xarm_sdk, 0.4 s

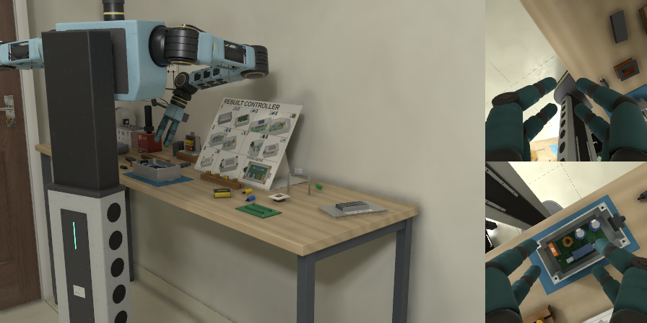R 284 27 135, -37 26 -89, 74 67 -11, 65, tips 19 -41 131, 19 41 131, -19 41 131, -19 -41 131. L 301 378 181, 0 0 -100, 58 -82 0, 21, tips 18 19 131, 19 -19 131, -19 -19 131, -19 19 131. Base. Camera -1197 -1167 461, 84 49 -21, 50 -86 -1
right.set_servo_cartesian([284.4, 27.4, 135.1, -173.1, -26.1, 129.2])
right.set_gripper_position(496)
right.move_thumb(18.8, -40.8, 130.9)
right.move_index(18.6, 40.6, 130.9)
right.move_middle(-18.6, 41.2, 131.4)
right.move_ring(-18.6, -40.7, 131.4)
left.set_servo_cartesian([301.0, 377.9, 181.0, -180.0, -0.2, 35.4])
left.set_gripper_position(163)
left.move_thumb(18.3, 18.8, 130.7)
left.move_index(18.6, -18.8, 131.1)
left.move_middle(-18.6, -18.8, 131.4)
left.move_ring(-18.6, 18.8, 130.9)
base.move(0.0, 0.0, 0.0)

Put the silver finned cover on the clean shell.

right.set_servo_cartesian([273.0, -105.6, 165.4, -163.1, -15.0, 96.9])
right.set_gripper_position(499)
right.move_thumb(18.8, -41.0, 130.9)
right.move_index(18.6, 41.0, 130.9)
right.move_middle(-18.6, 41.5, 131.3)
right.move_ring(-18.6, -41.0, 131.4)
left.set_servo_cartesian([300.9, 378.0, 181.0, -179.9, -0.2, 35.4])
left.move_index(18.6, -19.1, 131.2)
left.move_middle(-18.6, -18.8, 131.5)
left.move_ring(-18.6, 18.3, 130.8)
base.move(-0.1, 0.0, 0.0)
